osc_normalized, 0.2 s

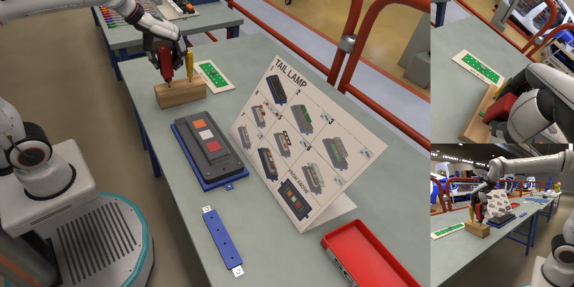R 567 23 1022, 0 0 -100, 99 -16 0, 36, tips 21 36 176, 30 93 178, 6 94 178, -18 88 173, -39 91 155. Base. Camera 206 -824 1533, 39 58 -72, 83 -56 0

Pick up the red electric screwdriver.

[0.000, 0.000, 0.000, 0.000, 0.000, 0.000, 0.69, 0.005, 0.013, -0.003, 0.001, -0.014, -0.005, 0.005, -0.014, -0.002, 0.000, -0.016, 0.000, -0.001, -0.009, 0.000, 0.000, 0.000, 0.000]
